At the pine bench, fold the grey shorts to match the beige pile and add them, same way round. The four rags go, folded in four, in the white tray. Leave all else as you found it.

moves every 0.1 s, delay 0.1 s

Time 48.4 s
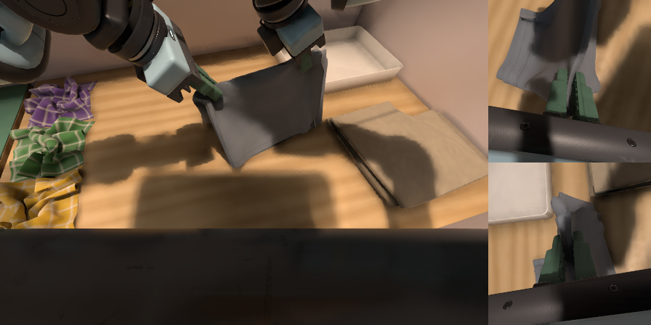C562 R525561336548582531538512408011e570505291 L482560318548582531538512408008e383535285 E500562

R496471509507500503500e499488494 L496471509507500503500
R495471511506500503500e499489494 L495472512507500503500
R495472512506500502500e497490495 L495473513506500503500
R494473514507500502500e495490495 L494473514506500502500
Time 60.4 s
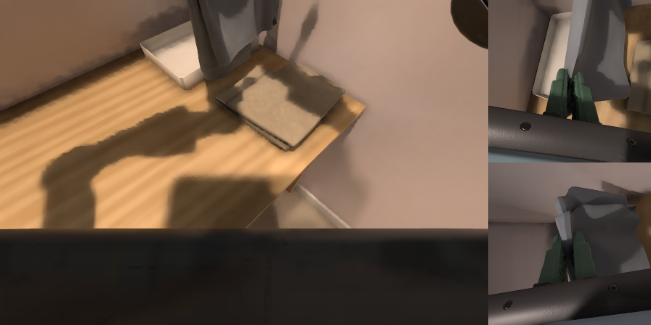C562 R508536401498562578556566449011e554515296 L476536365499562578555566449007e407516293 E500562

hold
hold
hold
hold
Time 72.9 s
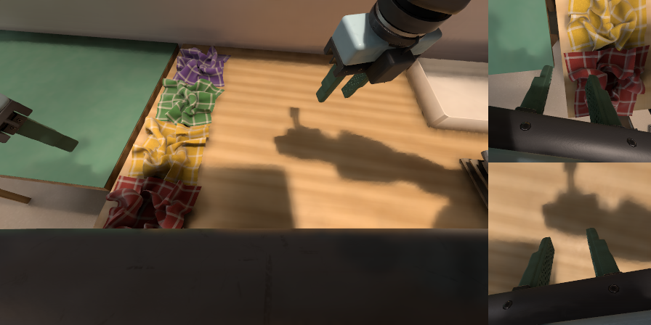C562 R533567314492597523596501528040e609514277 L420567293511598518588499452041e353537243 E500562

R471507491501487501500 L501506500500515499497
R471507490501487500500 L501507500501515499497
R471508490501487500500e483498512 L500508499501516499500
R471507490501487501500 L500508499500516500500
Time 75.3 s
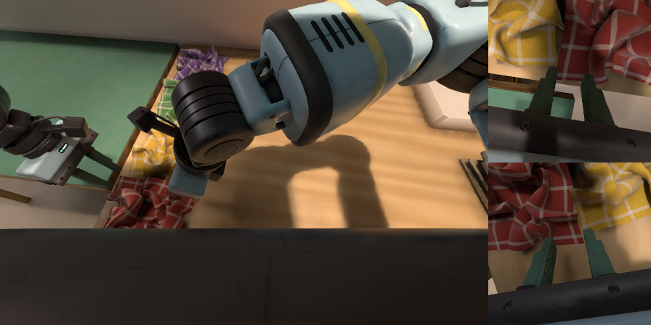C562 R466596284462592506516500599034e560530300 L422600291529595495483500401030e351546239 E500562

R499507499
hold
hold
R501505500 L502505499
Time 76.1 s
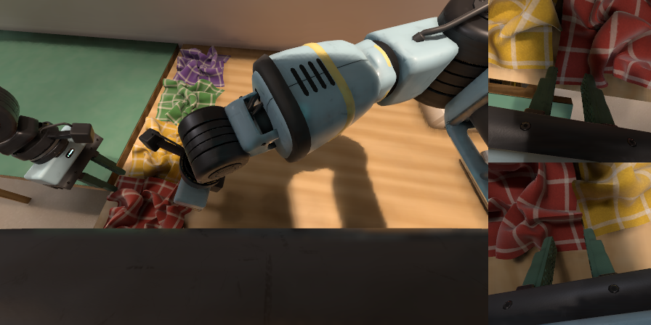C562 R466605283462592506516500599034e559537301 L423604290529595495484500401030e352547240 E500562

R503512498 L503512497
R502507499 L502507498
R501503500500500500497
R500503500500500500496
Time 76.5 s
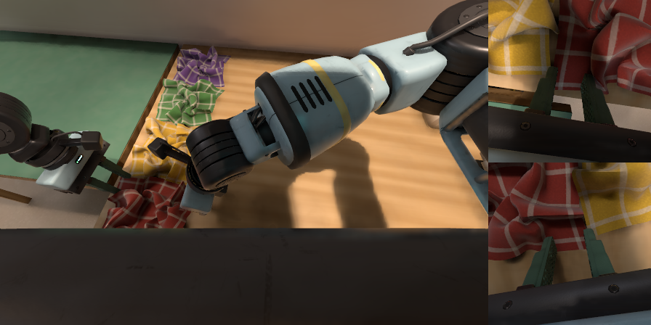C562 R466608283461592506516500599034e559539301 L424607290529596496484501401030e351547240 E500562

hold
R501503501500500499503
hold
hold
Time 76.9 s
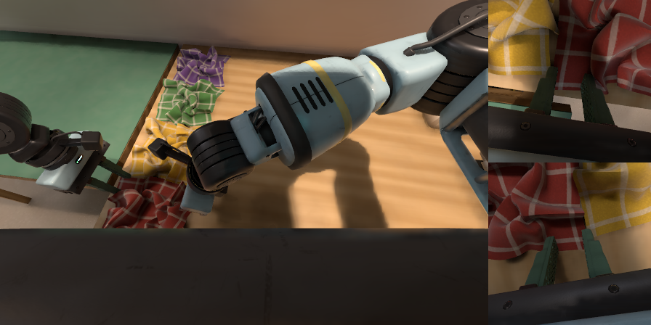C562 R466608282461592507516500599033e559539301 L424607290529596496484501401030e352547240 E500562

R500503500500500499490 L501505499499500500490
R500503500500500499490 L501505499499500500490
R500503501500500500490 L501505499499500500490
R500503501500500500503
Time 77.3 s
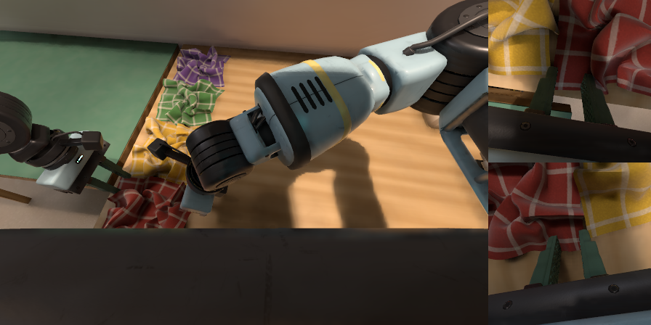C562 R466608282461592507516500599018e559539301 L424607290529596496484500401030e352547240 E500562

R501503501
L501505499500500500496
R500503501499500499490 L500505499500500500496
R500503501499500499490
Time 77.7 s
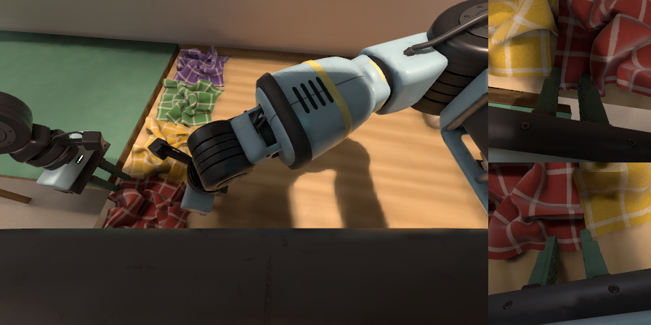C562 R466608282461592506516500599027e559539301 L424607290529596496484501401022e352547240 E500562

R500503501500500499496
R500503500500500500503 L500505499499500500500
hold
hold
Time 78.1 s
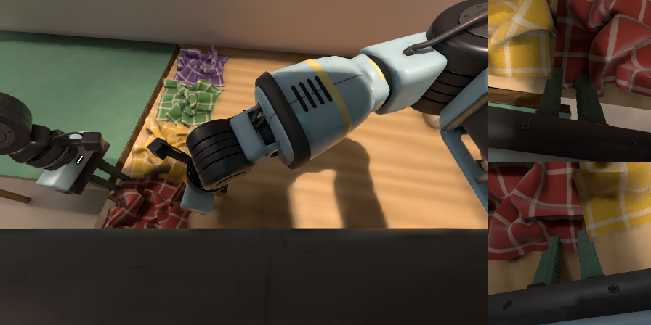C562 R466608282461592506516500599020e559539301 L424607290529596496484501401017e352547240 E500562

R500503501500501499490 L500505500499500500492
R500503501500501499490
hold
R500503501500500499504
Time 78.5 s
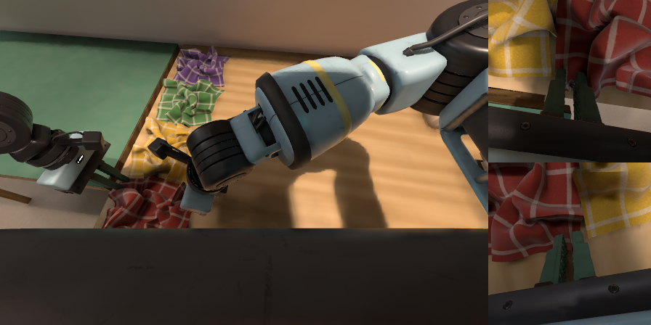C562 R466608282461592507516500599010e559539301 L424607290529596495484500401010e352547240 E500562

R500503501500500499497 L500505499500500500497
R500503500500500500493
L499505499499500500503
R500503501499500500505
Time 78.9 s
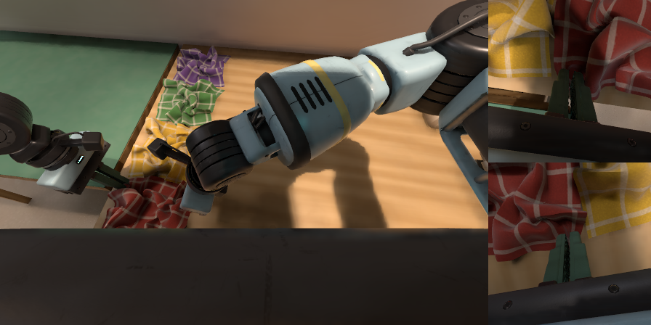C562 R466608282461592507516500599004e559539301 L424607290529596496484501401005e352547240 E500562

hold
R500503501500500499495 L500505499500500500495
hold
L499505500
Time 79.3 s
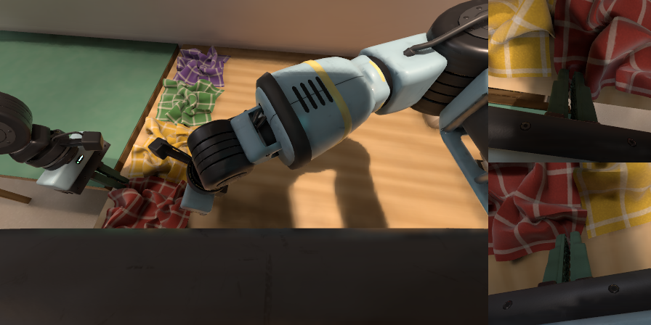C562 R466608282461592506516500599002e559539301 L424607289529595496484501401002e351547240 E500562

hold
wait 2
R501498501 L499500501
R502488502e504488500 L499490502
R502479502e504483499 L500481503
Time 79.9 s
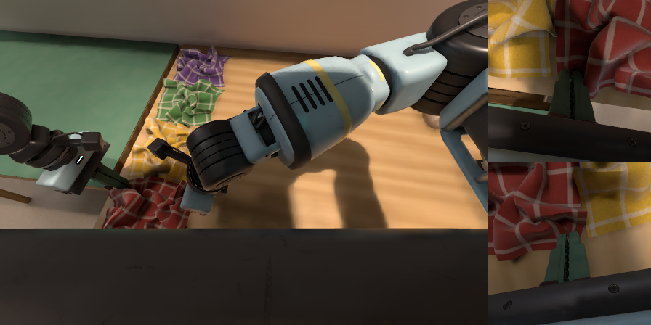C562 R466608282461592506516500599002e559539301 L424607289529596496484500401002e352547240 E500562

R503475501e505482498 L501476502
R503475501 L501475503
R503476502 L501477503
R502482502 L500483502
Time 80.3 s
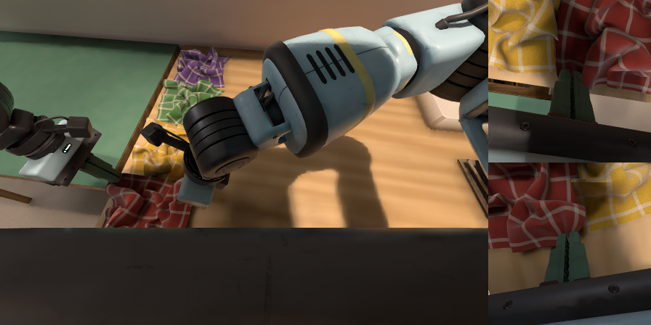C562 R468599284461592507516500599002e562532300 L424598291529596496484501401002e352546241 E500562

R501491501 L500491501
R500498500
hold
hold
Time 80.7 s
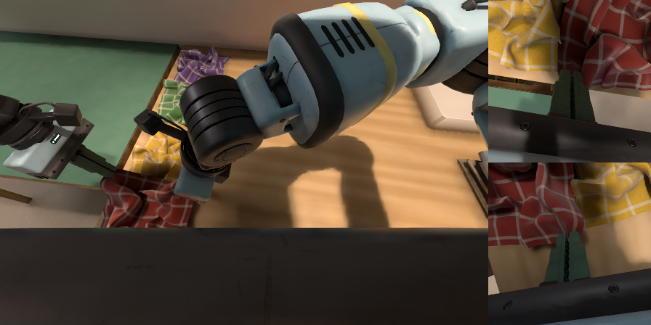C562 R468594284462592506516500599002e563530300 L424593291529595495484500401002e352545241 E500562

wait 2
R515492502 L511490501
R530483503 L522480501
R536478504500500499500 L528475502
R535478504 L527474502499500501500
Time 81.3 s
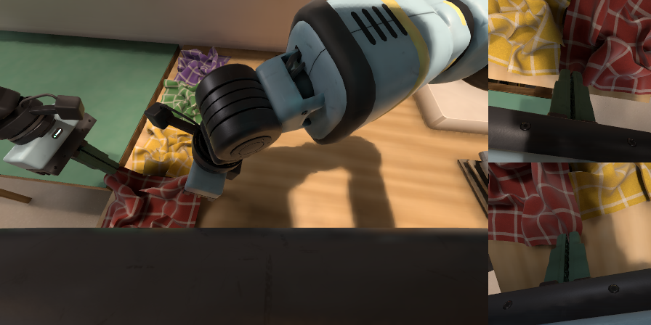C562 R476589285462592507516500599002e574527298 L430588291529596496484500401002e354544249 E500562

R533477504e536484487 L525474502
R532476504499499499500e535486486 L525473503e512492527
R532474505 L525473503500499499500e514489525
R531473505500499499500 L524472503500498499500e514487523
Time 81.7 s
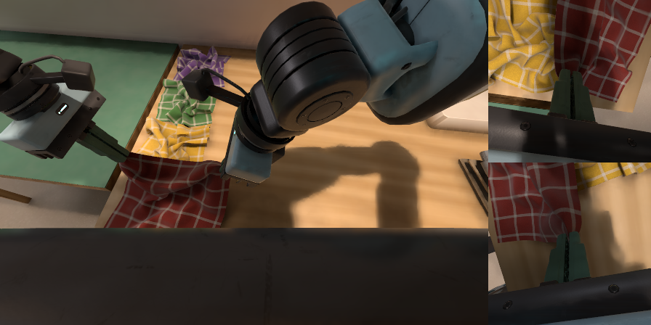C562 R491579287463593506516500599002e589521292 L441576293529596495484500401002e361540261 E500562

R530474505500498498500 L523472503500498499500
R529473505 L522471503500499499500
R528471506500498499500 L521471504500499499500
R527470507 L521471505500498499500
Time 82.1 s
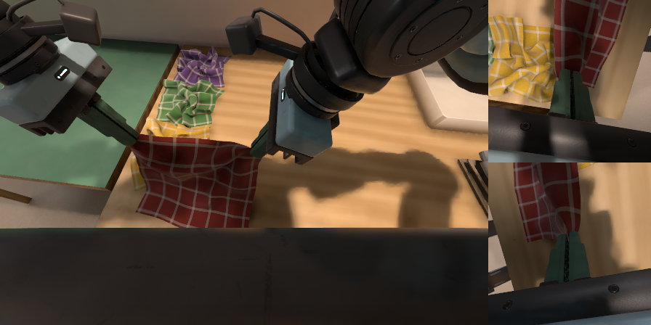C562 R502569289464593505514500599002e599519286 L450565294530595496486500401002e366536268 E500562

R525470508499498499500e519493484 L519470507500498499500
R524469511e516492485 L517469509500498499500
R522469513500498500500e513494487 L516470512500498499500
R520469515500497500500e509495490 L516471514500497499500
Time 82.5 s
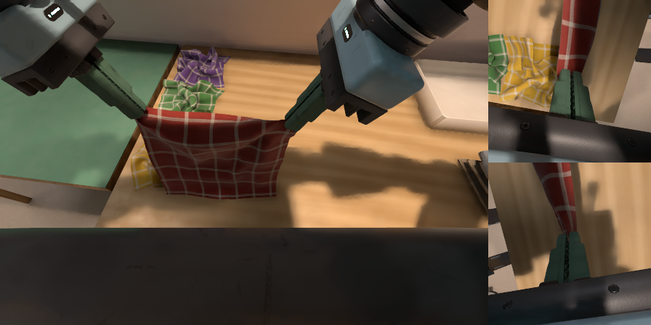C562 R513556292465594504512500599002e608516279 L458552297532595497489500401002e374530276 E500562

R519470518500497499500e505494493 L515471517
R518470520500498499500 L513472519500498499500
R516470522500498500500 L512473521500498499500
R515471524500498500500 L512474522500497500500
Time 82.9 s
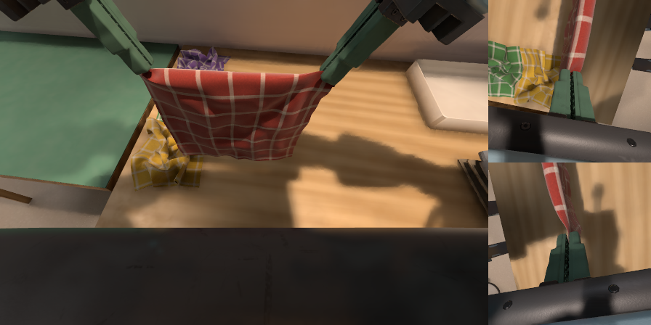C562 R522542300465594502508500600002e611514276 L465540303533594497492500400002e382523282 E500562

R514471525501498499500 L511474524e521482508
R512473524501498499500 L508476523501498500500
R507483515 L504485514
L500495505
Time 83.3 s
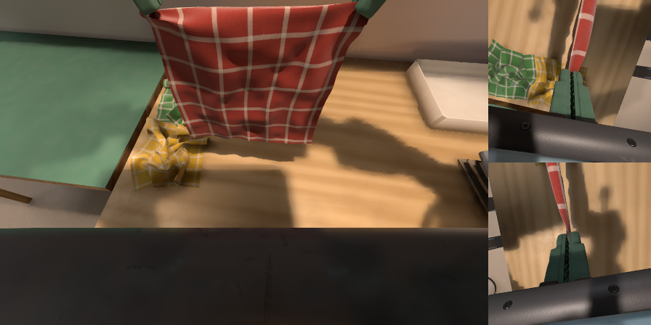C562 R527530310465594501504500600002e608511277 L470528313534594498495500400002e391516286 E500562

R500500500500500499500
hold
hold
hold
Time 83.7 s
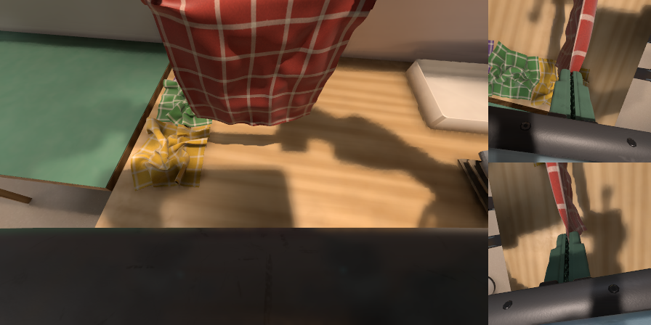C562 R528528312465594501504500600002e607511277 L470527314534594499495500400002e393515286 E500562

hold
hold
hold
hold
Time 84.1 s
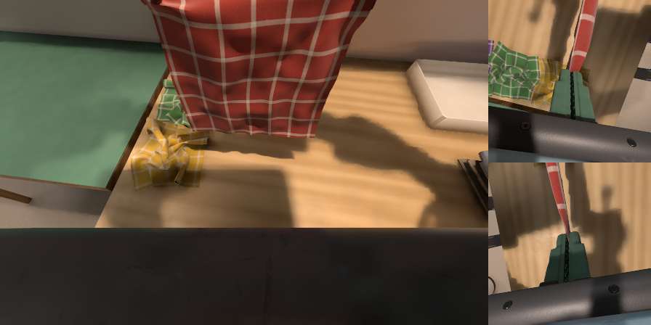C562 R528528312465594501504500600002e607511277 L470527314534594499495500400002e392515286 E500562

hold
hold
hold
hold
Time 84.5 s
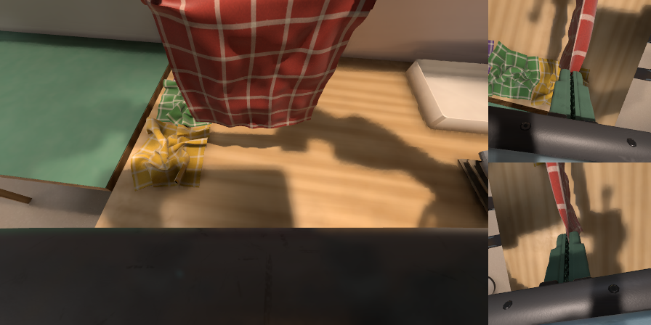C562 R528528312465594501504500600002e607511277 L470527314534594499495500400002e392515286 E500562

hold
hold
hold
hold
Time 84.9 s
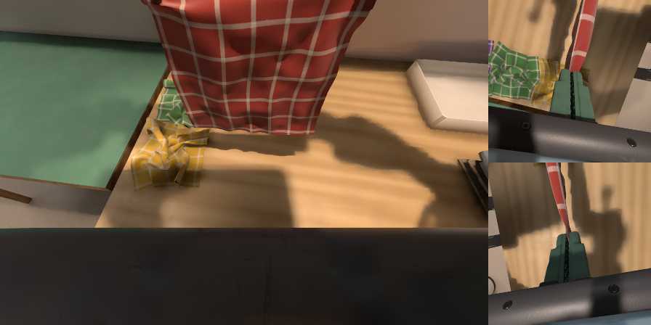C562 R528528312465594501504500600002e607511277 L470527314534594499495500400002e392515286 E500562

hold
hold
hold
hold
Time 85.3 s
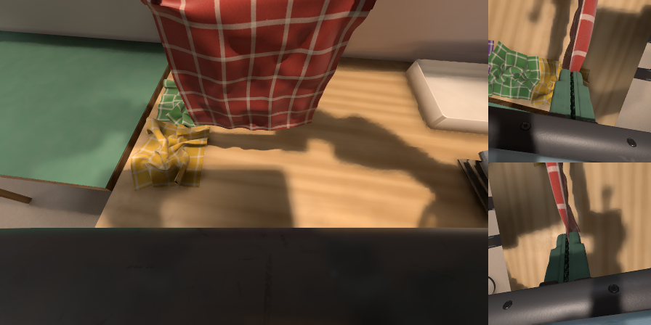C562 R528528312465594501504500600002e607511277 L470527314534594499495500400002e392515286 E500562

hold
hold
hold
hold
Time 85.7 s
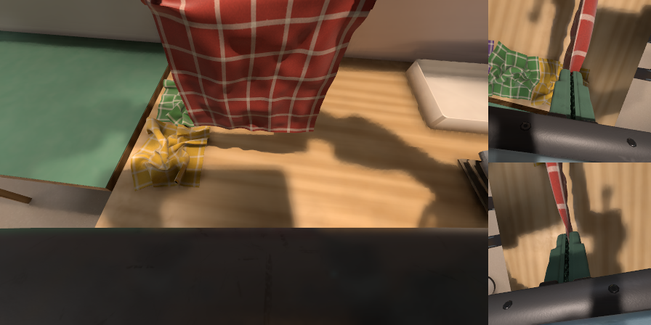C562 R528528312465594501504500600002e607511277 L470527314534594499495500400002e392515286 E500562

hold
hold
hold
hold
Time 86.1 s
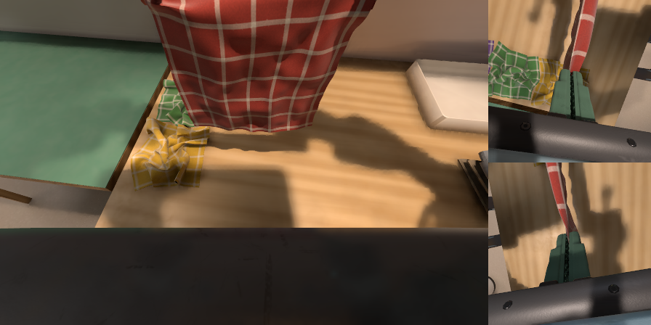C562 R528528312465594501504500600002e607511277 L470527314534594499495500400002e392515286 E500562

hold
hold
hold
hold
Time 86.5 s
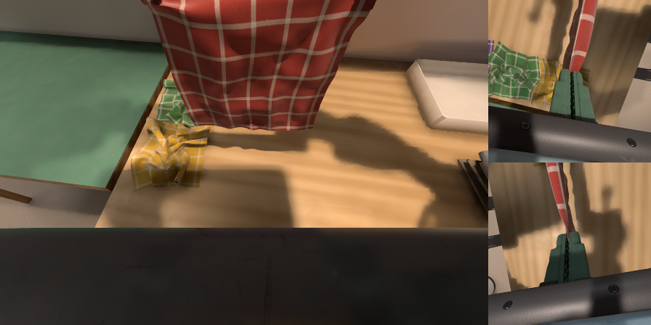C562 R528528312465594501504500600002e607511277 L470527314534594499495500400002e392515286 E500562

hold
hold
hold
hold
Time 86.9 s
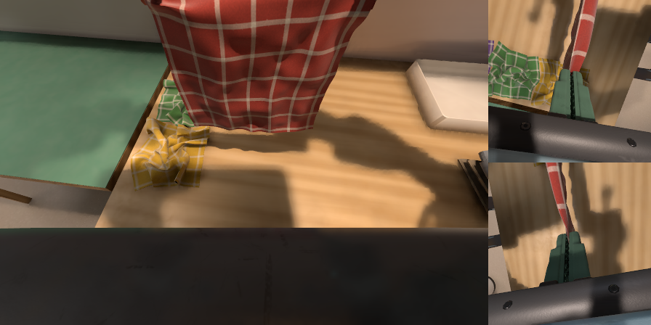C562 R528528312465594501504500600002e607511277 L470527314534594499495500400002e392515286 E500562

hold
hold
hold
hold
hold
